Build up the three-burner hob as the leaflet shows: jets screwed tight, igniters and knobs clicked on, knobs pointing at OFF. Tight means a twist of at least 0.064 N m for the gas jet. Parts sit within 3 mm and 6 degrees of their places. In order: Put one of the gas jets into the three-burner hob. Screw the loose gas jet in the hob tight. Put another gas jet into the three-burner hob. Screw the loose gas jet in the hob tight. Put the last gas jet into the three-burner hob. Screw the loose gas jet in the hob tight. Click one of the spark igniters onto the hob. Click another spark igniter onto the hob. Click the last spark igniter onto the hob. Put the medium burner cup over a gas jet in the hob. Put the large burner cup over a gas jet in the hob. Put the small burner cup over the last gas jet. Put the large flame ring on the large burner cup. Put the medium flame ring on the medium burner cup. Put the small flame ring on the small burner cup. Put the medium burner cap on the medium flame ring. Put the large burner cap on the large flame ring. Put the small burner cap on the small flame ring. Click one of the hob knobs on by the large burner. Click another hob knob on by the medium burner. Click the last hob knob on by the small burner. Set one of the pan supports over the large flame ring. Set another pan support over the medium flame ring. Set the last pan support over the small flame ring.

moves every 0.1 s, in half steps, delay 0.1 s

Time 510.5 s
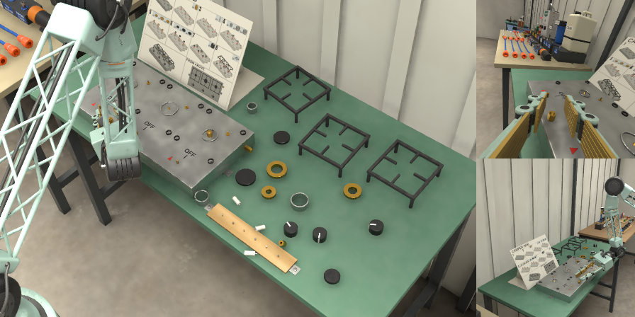C551 R385831570470540587593490536039e419683511

R500496500464494475500
R499496502464494475500
R498496503464494475500
R498498503462492477500
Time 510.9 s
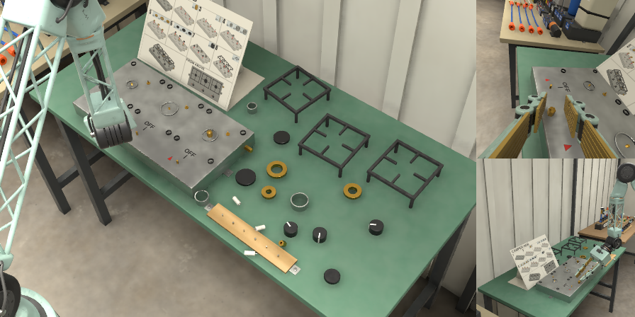C551 R385830570474563573588484545039e404661501

R498498503462492477500
R499498502464492478500
R497500501468492480500
R499500502474492484500
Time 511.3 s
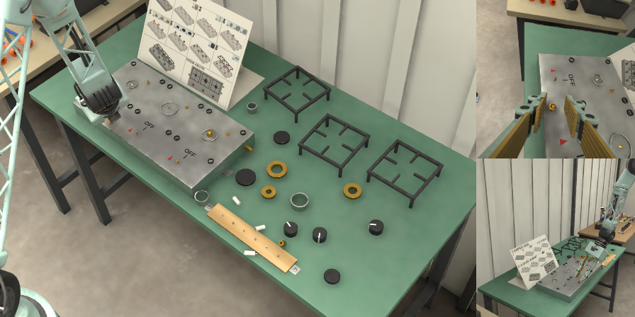C551 R384830571481582554582483555039e390648493

R501500503483496490500
R502500501488496493500
R499502502489496495500
R500502500489498495500
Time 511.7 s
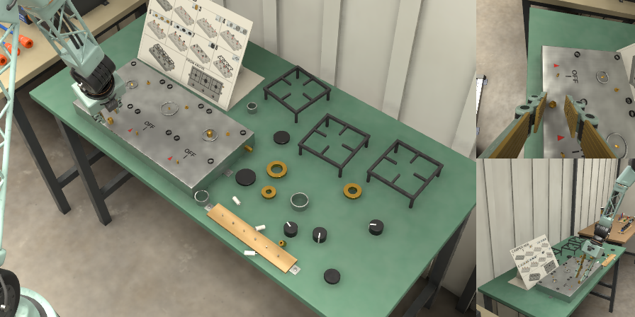C551 R385830571485589542578485560039e384646491

R499502502490498494500
R497500501490496494500
R497500501490496494500
R500500500490496494500
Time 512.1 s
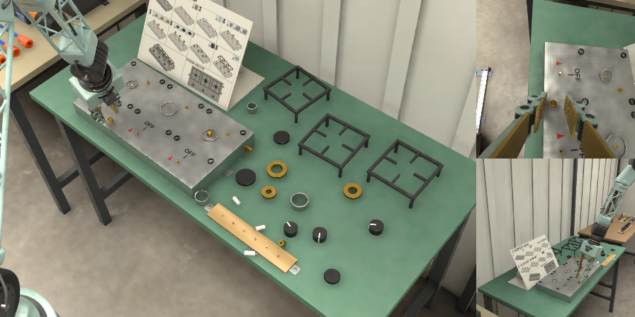C551 R384830571488593535576486563039e382645492

R500502500490498496500
R499502502490498496500
R500502500490496496500
R499500502491496495500
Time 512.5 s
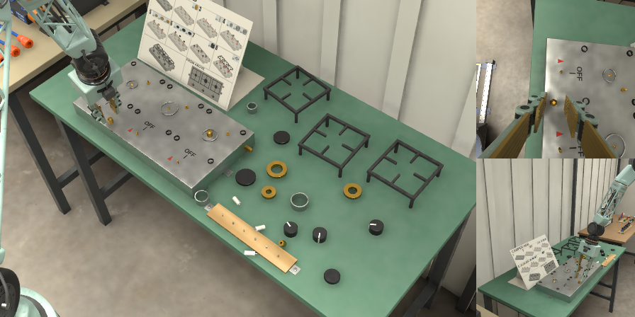C551 R384830572490595528575489566039e379646493

R500500500491498495500
R498500499489496495500
R500500500485494493500
R502502501482494491500
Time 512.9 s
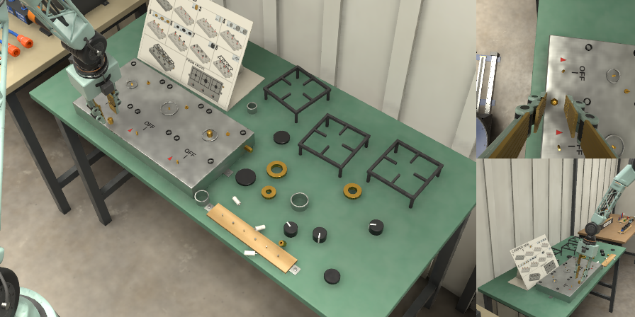C551 R384830572492598521572491569039e377646494

R499502502482494491500
R501504503479492492500
R499508502477492491500
R499508502481494493500
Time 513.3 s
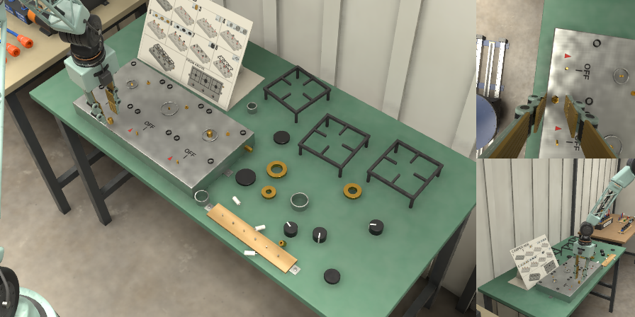C551 R384831572497600506568497573039e374650498

hold
hold
hold
R500510500501498498490
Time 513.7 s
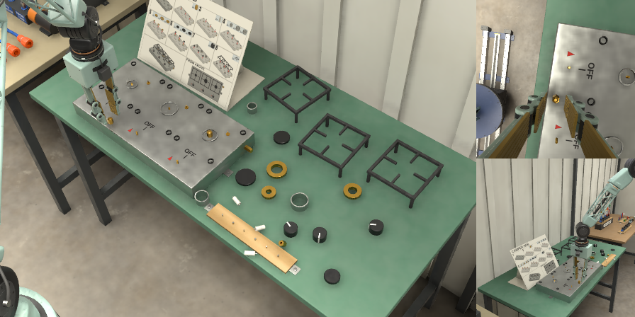C551 R384831572500600500566501575039e373653502

R500520500500496500500
R499524502
R500518500
R500510500
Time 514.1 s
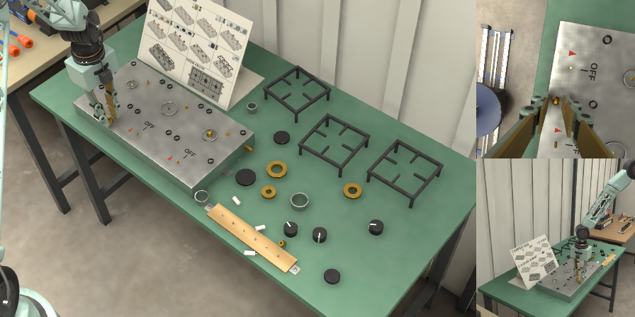C551 R384835572500600499565501576029e373655504

hold
hold
R500500500501500498471
R500500500
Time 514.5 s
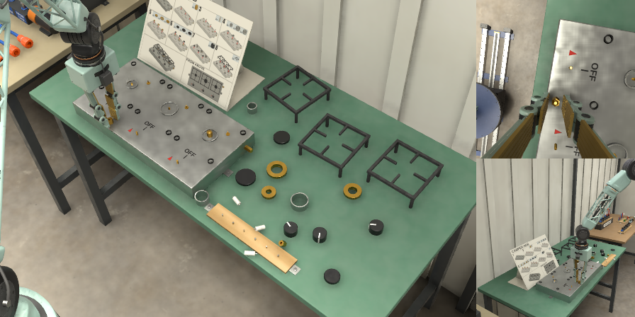C551 R384836572500600500565500576029e373655505

R498500499500500500500
hold
R500500500
hold
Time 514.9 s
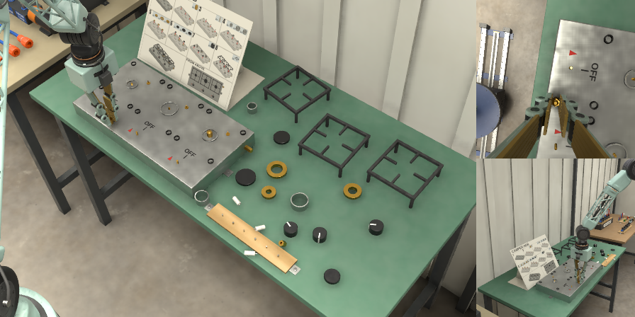C551 R384836572500600500565500576014e373655505

hold
hold
R501482506500498500500
R504466512500492500500
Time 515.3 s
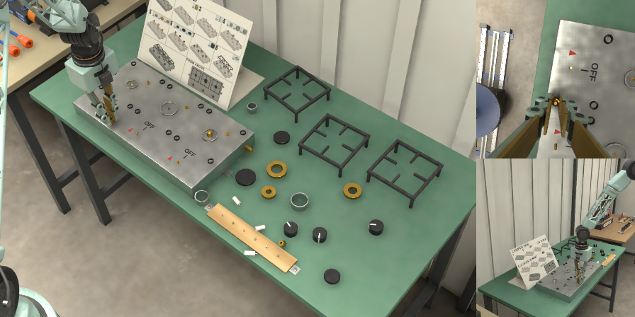C551 R384836572500600500565500576013e373655505

R509470524500480500500
R512488538500470500500
R513498543500466500500
R514498546500464500500
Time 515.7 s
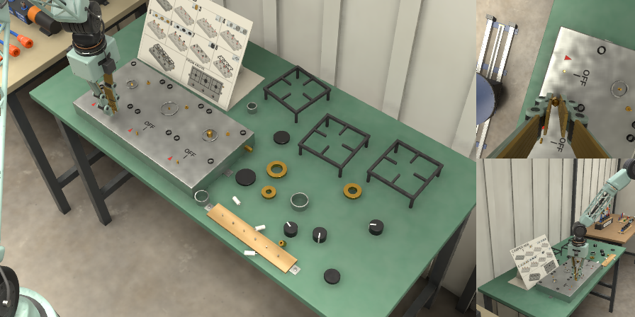C551 R386831578500600499551501586013e373655504

R514498546503464499500
R514500546503464499500
R513498543503464499500
R513500543503464499500
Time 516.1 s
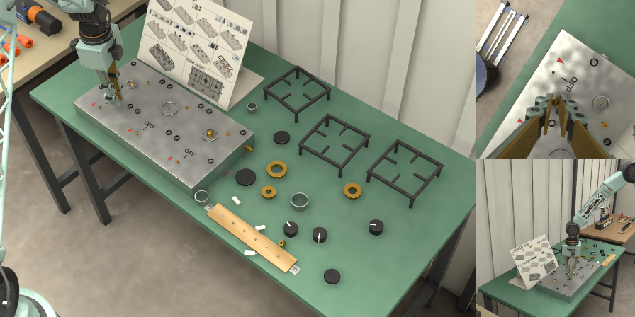C551 R389830588500600499526501597013e375659508

R513500543503464499500
R513496543503464499500
R514498546501466498500
R514498546500466500500
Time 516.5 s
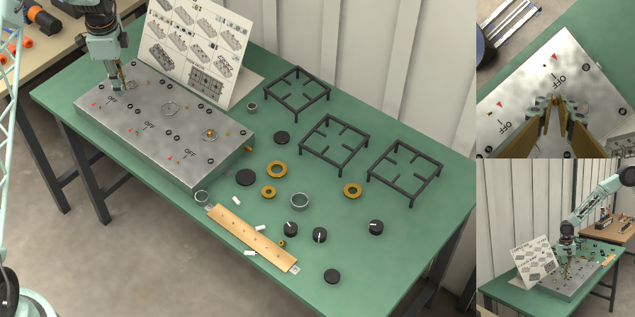C551 R392830597500600499499501600013e376664512

R512498545502464501500
R513500543503464499500
R513500543503464499500
R513504541503466499500
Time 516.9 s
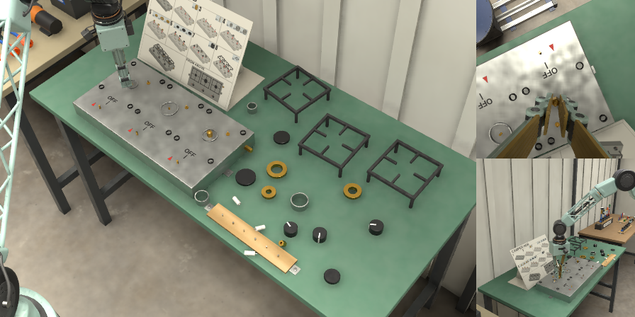C551 R395829607500600499472501596013e378671517

R508518529503478499500
R504526517503484499500
R501520506503466499500
R502508501503442499500
